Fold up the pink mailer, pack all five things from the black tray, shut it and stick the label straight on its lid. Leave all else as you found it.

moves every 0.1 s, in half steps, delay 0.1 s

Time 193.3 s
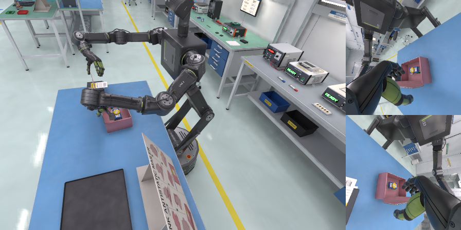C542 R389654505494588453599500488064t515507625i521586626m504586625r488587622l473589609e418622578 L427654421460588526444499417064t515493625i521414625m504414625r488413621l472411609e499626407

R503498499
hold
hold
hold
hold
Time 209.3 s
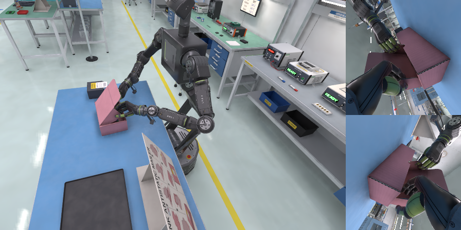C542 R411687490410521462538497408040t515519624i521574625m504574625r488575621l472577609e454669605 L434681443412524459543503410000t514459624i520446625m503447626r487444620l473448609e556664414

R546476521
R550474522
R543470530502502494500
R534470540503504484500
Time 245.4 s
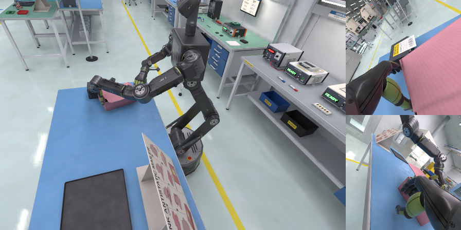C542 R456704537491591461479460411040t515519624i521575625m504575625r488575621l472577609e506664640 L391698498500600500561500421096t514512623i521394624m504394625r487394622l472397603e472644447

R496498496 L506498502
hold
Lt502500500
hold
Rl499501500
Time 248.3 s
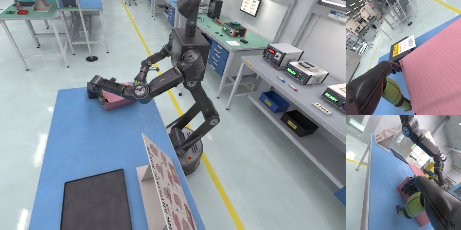C542 R455704537491591461478459411040t515519624i521575625m504575625r488575621l473577609e505665639 L391698498500600500561500420095t516508623i520404627m504394625r487394622l472397603e472645446

R496498496 L508498502t502500500
R496498496l497504500 Li501498499
R498498496 L506498504i502498499
Rl495505500 L506498504
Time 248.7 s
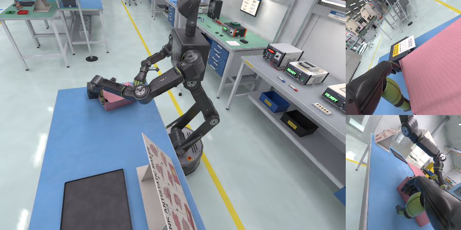C542 R455704537490591460478459411040t515519624i521575625m504575625r488575621l475575609e505665639 L392697498500600500561500421094t514508623i520403626m504394625r487394622l472397603e473645446

Rl495506500 Lt504501500i502500501
Rl494506500
Lt505501500i502500500
Rl494506500 Li503499499 B501500502
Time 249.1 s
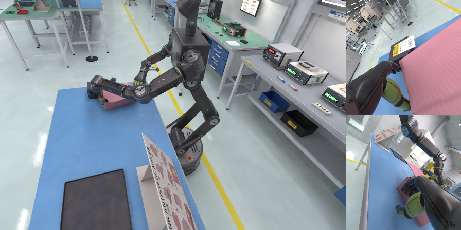C542 R455704537490591460478459411040t515519624i521575625m504575625r488575621l474576609e505665639 L392697498500600500561500421096t514508623i520401626m504394625r487394622l472397603e473645446

Rl494507499 Lt505500500i503498499 B502500505
Lt506500500 B503500508
Rl494507499 Li502499500 B503500510
Rl494507500 B504501512
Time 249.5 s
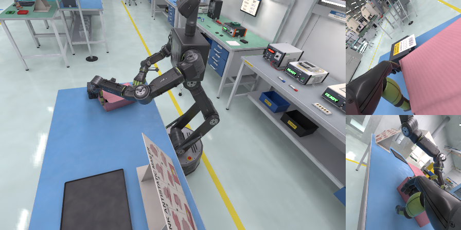C542 R454704535491591460480459411040t515519624i521575625m504575625r488575621l474576609e502665638 L391697495500600500562500422094t515507623i520402626m504394625r487394622l472397603e473645444

Rl494507500 B505501514
Li503499500 B505500515
Rl493507499 B505500516
B505500516
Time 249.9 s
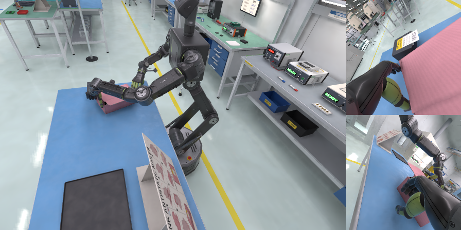C542 R452704531493591460484459410040t515519624i521575625m504575625r488575621l474576609e495665636 L391697488500600500566500425094t515507623i521403626m504394625r487394622l472397603e475645441

Rl493508499 B506501516
B506501517
B505500516
Rl493508500 Lt505501500 B505500515
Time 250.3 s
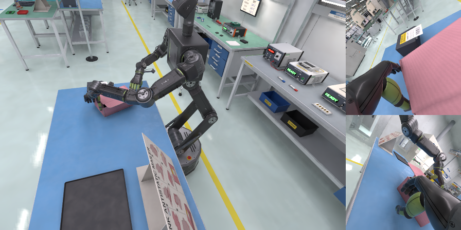C542 R449704526495591460488459409040t515519624i521575625m504575625r488575621l473577609e488665633 L391697480500600500570500428094t515507623i521402626m504394625r487394622l472397603e477645437

B505501513
B504501512
B503500510
Lt504501500 B502500508
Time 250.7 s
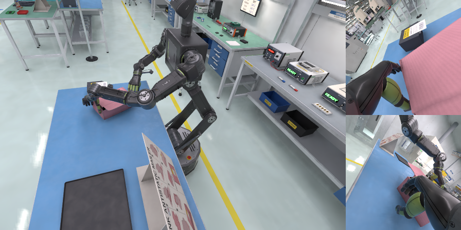C542 R448704522496591459491459409040t515519624i521575625m504575625r488575621l473577609e483665631 L391697474500600500572500431094t515507623i521402626m504394625r487394622l472397603e479645435

B502500505
hold
Rl493507499 B501500502
B501500504
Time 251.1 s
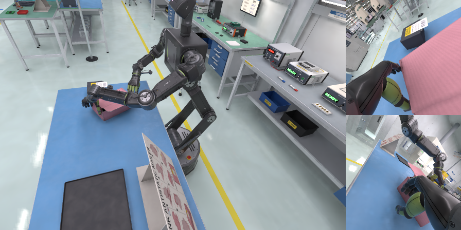C542 R447704520497591459493459409040t515519624i521575625m504575625r488575621l473577609e480665630 L391697472500600500573500432094t514508623i521402626m504394625r487394622l472397603e480645434

Rl494507499 B502500508
Rl494508499 B504500511
L505498505500502500500 B505500513
Rl495508499 B505501515
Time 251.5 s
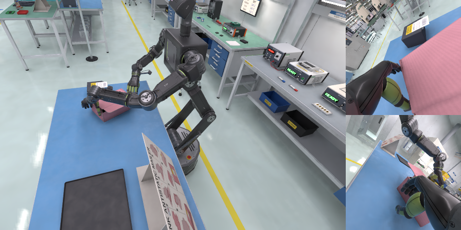C542 R447704518498591459495459409040t515519624i521575625m504575625r488575621l474577609e476665628 L392697468500600500575500434094t514508623i521402626m504394625r487394622l472397603e481645432

B505501516
Rl496507500 B505500515
Li502500500 B505500513
B504500511
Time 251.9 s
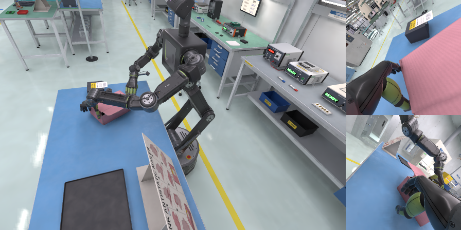C542 R445704513500591459500459409040t515519624i521575625m504575625r488575621l475578609e470665624 L392697460500600500578500437094t514508623i521402626m504394625r487394622l472397603e483644429

B502500508
hold
Rl494507499 Li502500500
hold
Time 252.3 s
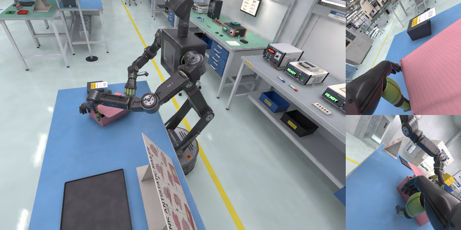C542 R444704511501591459501459409040t515519624i521575625m504575625r488575621l476578609e468665623 L393697458500600500579500438094t514508623i521403626m504394625r487394622l472397603e484644428

hold
hold
Li502500501
L507498504500500500500
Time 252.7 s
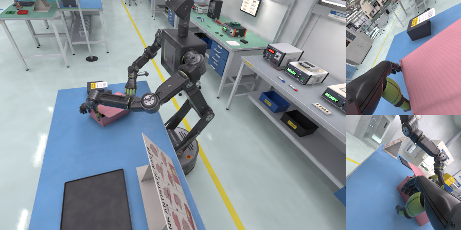C542 R445704511501591459501459409040t515519624i521575625m504575625r488575621l475578609e468665623 L393697458500600500579500438094t514508623i521403626m504394625r487394622l472397603e484644428

R492496498500496500500 L514498496500494500500i502499500
R488496498502492501500l494507500 L522500488500486500500i502499499
R484496499502490501500 L529500480499482502500i502498499
R481496500502488501500l493507500 L534500477500478500500i502496498
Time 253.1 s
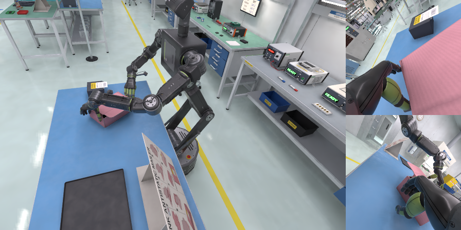C542 R443704512503592460506460409040t515519624i521575625m504575625r488575621l476578609e465664622 L396697454500600500584500446096t514509622i521402627m504394625r487394622l472397603e489646423

R479496500502486501500 L539500474500476500500i502495498
R477496499502484501500 L542500473500474500500i503493498
R473496498504484501500 L541500475500472500500i503493497
R474496496504484501500r500501501 L540498479500472500500i503492497
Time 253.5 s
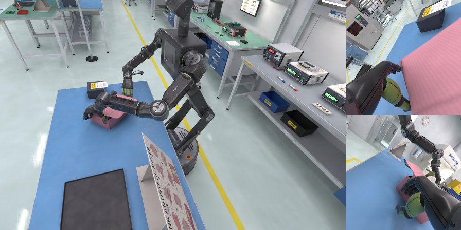C542 R438704512506592462516461409040t515519624i521575625m504575625r488574621l475578609e460663620 L404697447500600500593500464096t514507623i521399626m504394625r487394622l472397603e498647416

R472496496502484501500 L539498481500472500500i503493497
R468496494502484499500 L539500483501472502500i503492497
R467496492502484499500 L538500485501472502500i503492497
R467496492504484501500l495506499 L539500489500472500500i503492497
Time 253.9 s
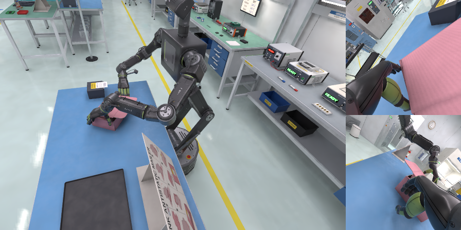C542 R432703512511593464526462411040t515519624i521575625m504575625r488574622l474578609e455664614 L411697442500600500599500485096t514507623i521396625m504394625r487394622l472397603e507649411

R465496491504484501500r499502500 L536500492500472500500
R464496489502482501500r499503500l496505499 L535498494499472502500i503493497
R462496486502482501500 L535500496499474502500
R461496484503484503500r499505500 L534500500502472501500
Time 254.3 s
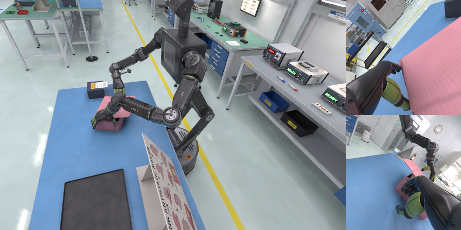C542 R424703511514593467537464414040t515519624i521575625m504575625r488572621l472579609e449665607 L418697438500600499600500507096t514506623i521394624m504394625r487394622l472397603e513650409

R462496482504484501500l497504499 L531500501502472501500
R462496482504482501500r499506501l498503500 L530498505499474502500e513506498
R462496480501484502500r499507501 L529498507499474502500i504495498
R465496477501484502500r499507501 L528500511499476502500
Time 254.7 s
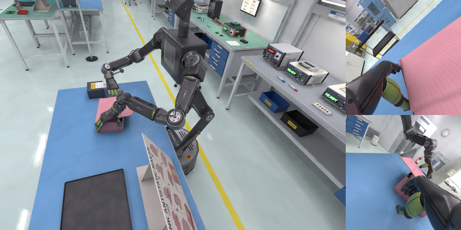C542 R415703508517594470546465418039t515519624i521575625m504573625r488573621l471581609e442664597 L425697436500600500596500528096t514506623i520393624m504394625r487394622l472397603e517652408

R470496476504486501500m499502501r499507501l500499500 L526500512500478500500
R475496478504488501500l500498500 L521500513500482500500i504496499
R479496479504490501500m499504501r499508501l501497500 L516500515499486502500
R485498481504492501500l501497500 L512498514499488502500i505498500
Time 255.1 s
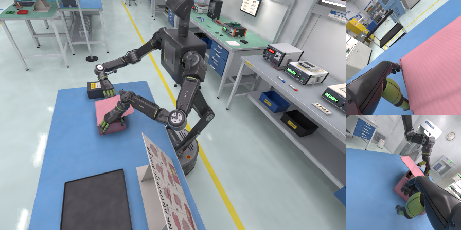C542 R408703505519594472554466422039t515519624i521575625m505572625r488573622l471579609e437661587 L429697436501600500590500543096t513506623i520391623m504394625r487394622l472397603e519654408

R495498484m499505501r499508500l502498500 Li505499500
R502498488 L502498515i505500501
Rm498506500 Li505502501
Rm498506500r499508500
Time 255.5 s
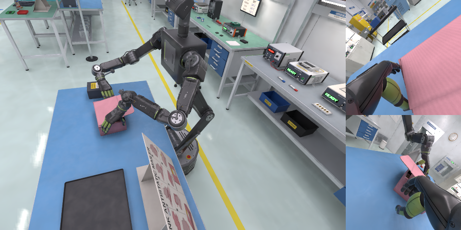C542 R407703505519594473555467423039t515519624i521575625m504572625r487574622l473577609e435661585 L430697436501600500588499547096t513506623i520391623m504394625r487394622l472397603e519654409

Li505502501
Rm498507501 Li505503501
hold
Li505503501
Rm498507500 Li506502501
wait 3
Rm498507501r500506501
hold
Rm498508501 Lt507502500i506503501
hold
hold
Li506503501
Rr501505500 Li506504501
Li506504501
Rr501504500 Li506505501
Li506505502
Rr500504500 Li506506502
Li505507502
Lt506501500i505508502
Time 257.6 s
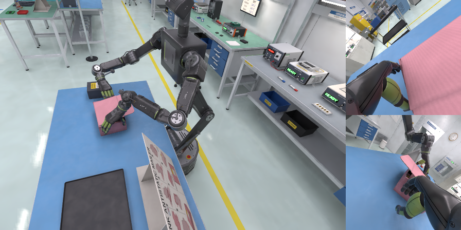C542 R407703505519594473555467423040t515519624i521575625m504574625r488576622l473577609e435661585 L430697435501600500588500547096t513508623i521399625m504394625r487394622l472397603e519654409

R507496492r500503500 L499498516i505508502
R502496499m498508500 L502498507i505509502
R498496506 L507498498i505509502
R495496511 L509496490i503509502
R493490515r500499500 L507490485500504500500t501500500i502506502
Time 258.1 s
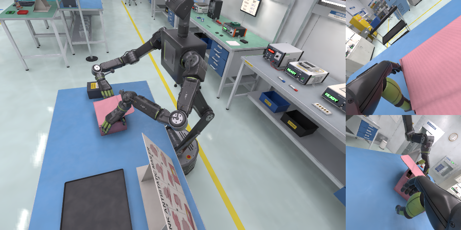C542 R406703506519594473555467423042t515519624i521575625m503578625r488578622l473577609e435660585 L431698435500600500589500546094t518509623i525406627m504394625r487394622l472397603e521654408

R499466510500506500500m500501500r500497500e497488522 L502468486500512500500t497502501i500503501
R507442504500514500500m502495500e499486537 L498442487501520498500t497503501i497489498
R511424504500520500500m502493500e503486545 L495424490502526494500t497502500i496485496
R516416501498522499500e505486545 L490420493502530494500t499501500
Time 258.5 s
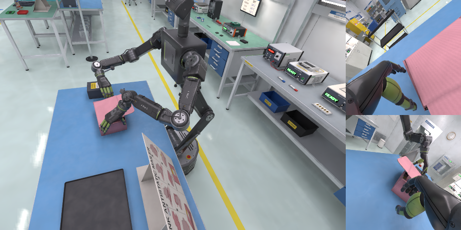C542 R406697507518595473551467421043t515519624i521575625m503580625r488576622l473577609e435658590 L431691432501600500592499538095t517511623i525408628m504394625r487394622l472397603e522650405

R523422494498528499500 L480438502502534494500t499501500i498494498
R531438487498532499500 L469460511502536492500
R542460479496536499500 L460480521500536492500
R547478475496538499500 L456496526500536494500
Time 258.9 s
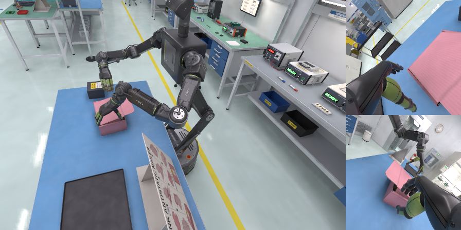C542 R411679505510594468531466411040t515519624i521575625m504574625r488576622l473577609e438656603 L426678433507600500599493511096t515513623i521395624m504394625r487394622l472397603e514642404

R551494472496536499500 L453502530499536496500
R552500468496536499500 L453504530499536496500
R554502466498538499500 L455504530497536495500
R554504466498536501500 L455504530497536495500
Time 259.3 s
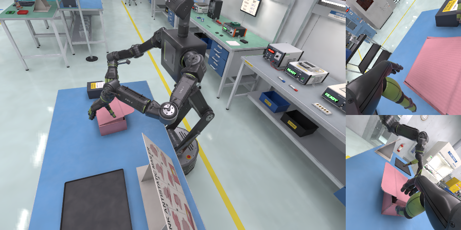C542 R421678498501593464505464407040t515519624i521575625m504574625r488576622l473577609e443659607 L416679439512599497598488483096t515512623i521395624m504394625r487394622l472397603e502641410

R554504466496536501500 L455504532500536494500
R552504466496538501500 L455508530500534494500
R550502465498538501500 L463522526499530496500
R552502466498538501500r500499500e564574434 L475538521499524498500
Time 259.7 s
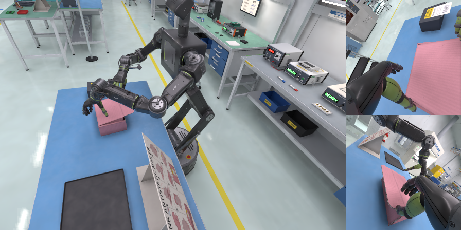C542 R432679491490592463479462410040t515519624i521575625m504574625r488576622l473577609e452671600 L405681445516598493589483458096t515512623i521395624m504394625r487394622l472397603e490639418

R553504464498538501500e575572425 L490546512500514500500
R551504463499538502500 L505544504
R553506464499538502500 L516530503
R550510467499536502500 L519516506501500504500
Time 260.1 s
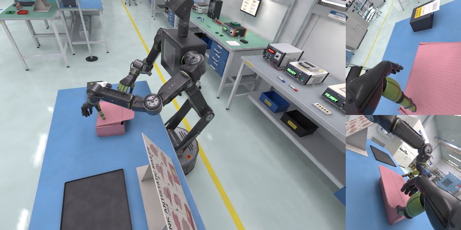C542 R442680484480592465454460421040t514519624i521575625m504574625r488575622l473577609e469685584 L404691448516598491585482450096t515512623i521395624m504394625r487394622l472397603e489643421

R537524476500526500500t501500500 L513506506
R524534484500516500500
R510538495
R504532501
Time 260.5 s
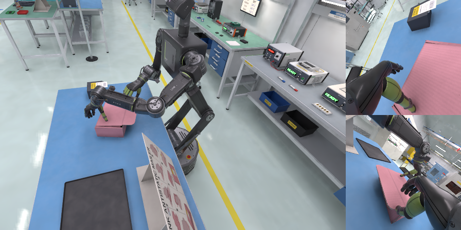C542 R449685479474591469441459430040t515519624i521575625m504574625r488575622l473577609e481689578 L406692448514599492585484450096t514513623i521395624m504394625r487394622l472397603e491644420

R501518502t501501500
hold
R502502501
hold
